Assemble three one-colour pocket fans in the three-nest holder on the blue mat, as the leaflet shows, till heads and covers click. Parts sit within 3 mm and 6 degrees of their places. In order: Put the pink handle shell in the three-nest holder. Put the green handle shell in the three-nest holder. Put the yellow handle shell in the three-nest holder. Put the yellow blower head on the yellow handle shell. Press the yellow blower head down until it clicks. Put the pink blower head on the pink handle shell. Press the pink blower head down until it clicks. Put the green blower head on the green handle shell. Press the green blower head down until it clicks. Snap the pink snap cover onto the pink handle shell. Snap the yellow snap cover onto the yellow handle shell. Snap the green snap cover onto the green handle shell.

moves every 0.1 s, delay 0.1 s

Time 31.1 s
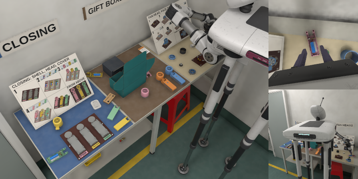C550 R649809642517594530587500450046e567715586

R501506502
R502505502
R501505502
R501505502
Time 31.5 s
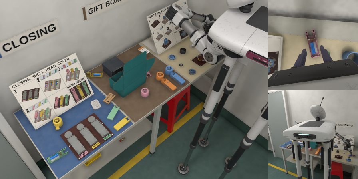C550 R649811643517594530587500450046e567717587

R501505501500501501500
R501506501
R501506502
R501506502
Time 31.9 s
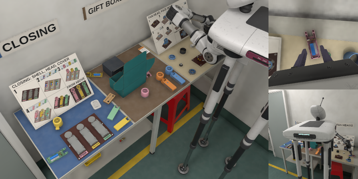C550 R650813644517594530586501449046e568719588

R501505502e502502502
R501505501e503500502
R501505501
R501505502
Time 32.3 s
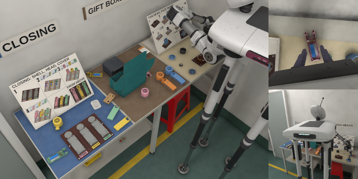C550 R650816645517594530586501449046e569720589

R501505502
R501505501
hold
hold
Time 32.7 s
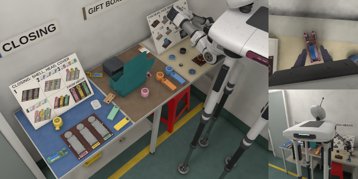C550 R651818645517594530586501449046e570722589

hold
R504502499
R507504498
R507506498
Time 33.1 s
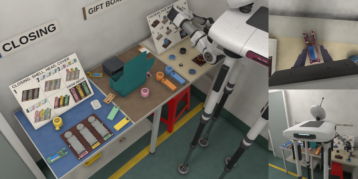C550 R652819645517594530586501449046e570722590

R506507499
R504507500
R503507500499501499460
R502507499499501498460
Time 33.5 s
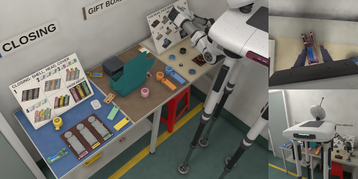C550 R653819645516594531586502450046e572723591

R502506499499501498460
hold
R503507499498500499466
hold
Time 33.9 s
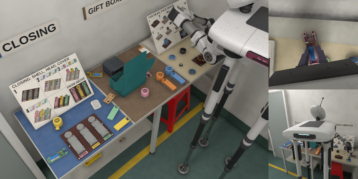C550 R653819645516594530586502449028e572723591

hold
hold
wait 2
R496507503499500499518
R492505505
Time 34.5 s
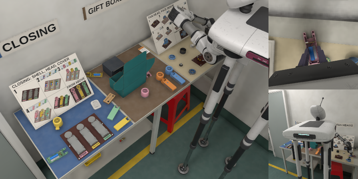C550 R653819645516594530586501449028e572723591

R490498503
R492487498e494487494
R495474495e494479492
R496467492500500500510e491478489
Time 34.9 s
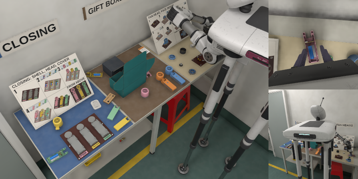C550 R650816645517594529586500449046e570721589

R495467492e491478488
R495468493e493478488
R496474494e493482489
R497481495e495488492
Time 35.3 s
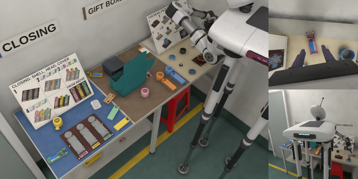C550 R648802642517594529586500449056e566711584

R499490498e496493495
R500497499e498498498
Re500500500
hold
R499501500
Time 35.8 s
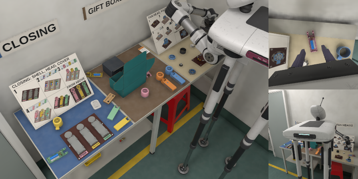C550 R648798641517594529586500449056e565708582

R496505501
R494509502500501499500
R496511504
R500512504
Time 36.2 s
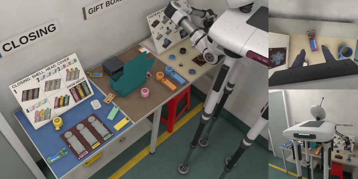C550 R646800641518594529586500449056e564710582

R501508502
R501503501
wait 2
R500500500500500500490
R500502500
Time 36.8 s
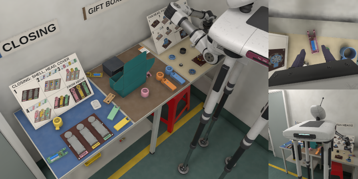C550 R646803642518594529586500448056e564712583

R500505500
R500506500e501500501
R500506501
R500506501501501500500
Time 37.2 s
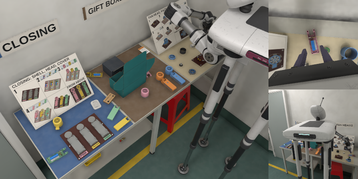C550 R646805642518594529586500448046e564713583

R500506500
R500506500
R500505501
R500506501
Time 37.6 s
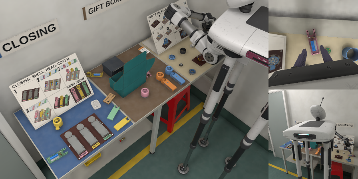C550 R646808643518594530585500448046e565714584

R500506500
R500506500
R500506501500501501500
R500506501
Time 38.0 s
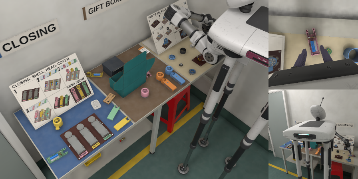C550 R646810643518594529585500448046e565716584

R500505501
R500505501
R500505501
R501506501
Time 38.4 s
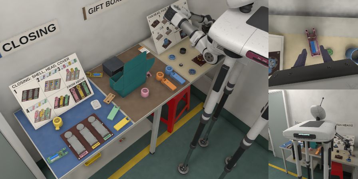C550 R646812643518594529585501447046e565718585

R501506501
R500506500
R500506501e502502502
R501505502e502501502
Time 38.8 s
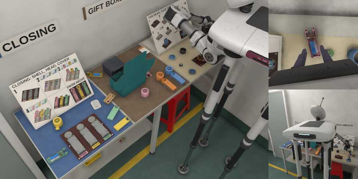C550 R647815643518594529585501447046e566719586

R501505502e502502502
R501506501e502503502
R501506501
R501505501
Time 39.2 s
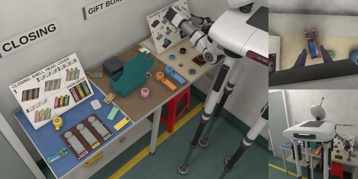C550 R647817644518594529585501447046e567720587

R500503501500501500500
hold
R500501500
hold
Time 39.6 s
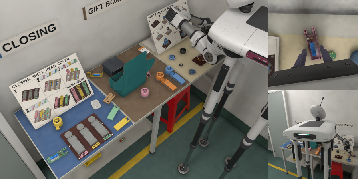C550 R647819645518594529584501446046e567721587

hold
R498501502
R495503504
R495505505
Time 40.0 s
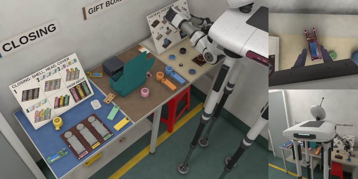C550 R647819645518594529584501446046e567722587

R497507505
R498508504500499500460
R498508503500499501460
R498508503500500501460
